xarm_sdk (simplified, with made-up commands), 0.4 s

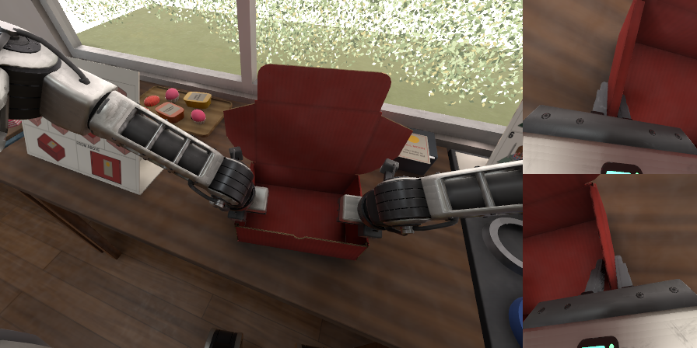R 407 -157 36, 40 0 -92, -2 -100 -1, 19. L 412 92 19, 37 -1 -93, -2 -100 0, 10. Base. Head 8 50. Camera 113 11 501, 65 9 -76, 15 -99 0
right.set_servo_cartesian([407.1, -157.5, 35.6, -179.5, -23.7, -1.3])
right.set_gripper_position(149)
left.set_servo_cartesian([411.5, 92.3, 19.1, 179.9, -21.6, -0.9])
left.set_gripper_position(74)
base.move(0.0, 0.0, 0.0)
head.move(8.3, 49.5)

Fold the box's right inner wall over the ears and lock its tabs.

right.set_servo_cartesian([408.7, -158.9, 29.9, -179.6, -23.3, -1.2])
right.set_gripper_position(107)
left.set_servo_cartesian([412.3, 92.5, 0.0, 179.5, -23.0, -0.7])
left.set_gripper_position(64)
base.move(0.1, 0.0, 0.0)
